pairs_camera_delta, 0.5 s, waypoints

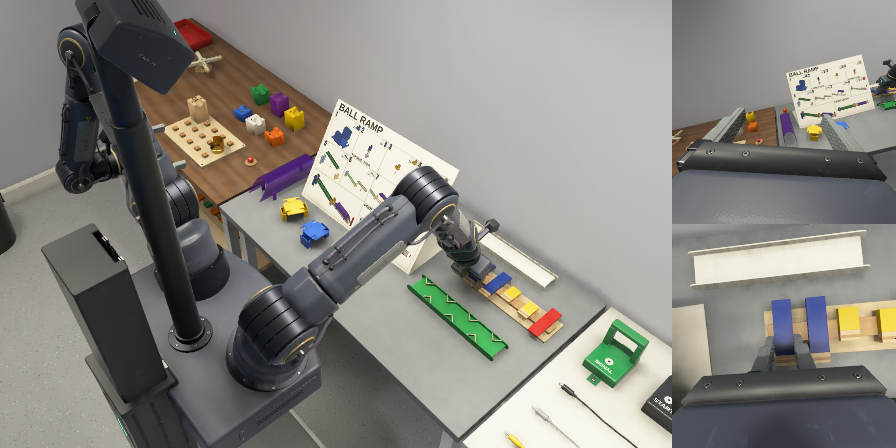R 350 124 1555, 35 43 83, 64 53 -55, 27. L -396 -185 1483, 82 -33 46, 52 77 -38, 110. Base. Camera 2015, -1 -71 -70

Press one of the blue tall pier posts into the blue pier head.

R: position x=-50 y=-28 z=-56 rotation rx=+4.7 ry=-8.2 rz=-9.6 grip=-27 | L: position x=+100 y=-8 z=+21 rotation rx=-22.7 ry=+5.5 rz=+5.8 grip=-59 | base forward=+0 left=+0 turn_left=+0.0
